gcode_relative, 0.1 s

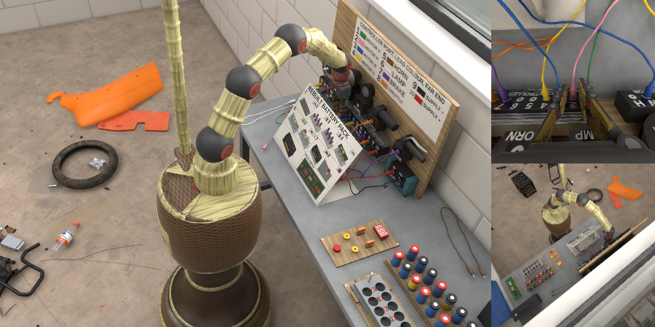R 708 265 75, 15 0 -99, -1 100 -1, 23. Base. Camera -315 -1125 1483, 26 64 -72, 93 -37 1

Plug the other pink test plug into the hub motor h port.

G91 G1 X-1.5 Y-0.2 Z6.6
